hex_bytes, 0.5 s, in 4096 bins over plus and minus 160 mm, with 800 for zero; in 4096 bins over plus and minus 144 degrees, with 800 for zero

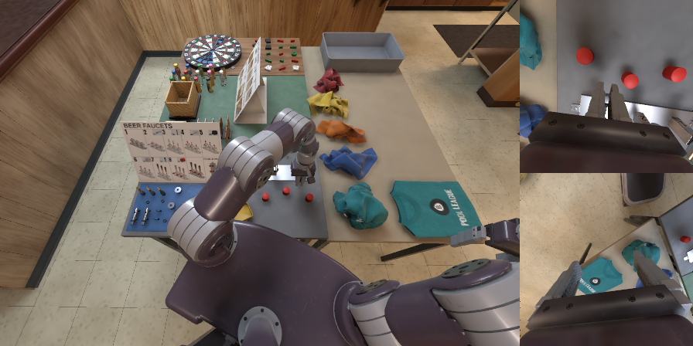R 550 561 98, 0 100 0, -91 0 42, 94. L 176 846 440, 0 99 -15, -100 0 1, 12. Base. Head 25 60. Camera 921, 0 87 50, 100 0 0

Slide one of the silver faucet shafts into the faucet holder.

8008087FD80080080000080A7BC7D581D7FF80AE84800800800800800
